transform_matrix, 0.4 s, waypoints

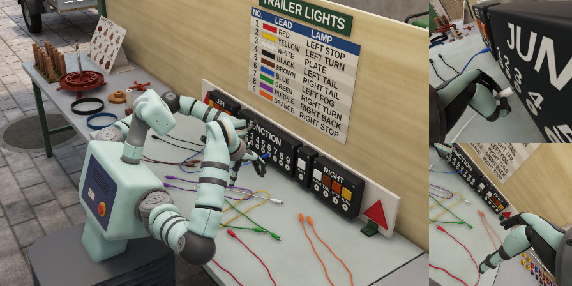R 310 -385 1142, 0 0 -100, 100 0 0, 81, tips 13 -10 103, 18 89 104, 3 90 105. L 715 156 845, 52 -15 -84, 0 -99 17, 3, tips 15 -26 90, 15 -47 92, 5 -38 52. Base. Camera -393 -1303 1918, 47 73 -50, 84 -54 0
right matrix: 0.000 1.000 -0.001 0.310 1.000 0.000 -0.001 -0.385 -0.001 -0.001 -1.000 1.142; gripper: 0.081; thumb: 0.013 -0.010 0.103; index: 0.018 0.089 0.104; middle: 0.003 0.090 0.105
left matrix: 0.855 0.002 0.518 0.715 0.090 -0.985 -0.146 0.156 0.510 0.171 -0.843 0.845; gripper: 0.003; thumb: 0.015 -0.026 0.090; index: 0.015 -0.047 0.092; middle: 0.005 -0.038 0.052
base: 0.000 0.000 0.000

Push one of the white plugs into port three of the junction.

right matrix: -0.002 1.000 0.001 0.309 1.000 0.002 -0.001 -0.385 -0.001 0.001 -1.000 1.142
left matrix: 0.857 -0.001 0.515 0.723 0.085 -0.986 -0.145 0.156 0.508 0.168 -0.845 0.846; gripper: 0.000; thumb: 0.016 -0.034 0.087; index: 0.017 -0.039 0.087
base: 0.000 -0.001 0.000
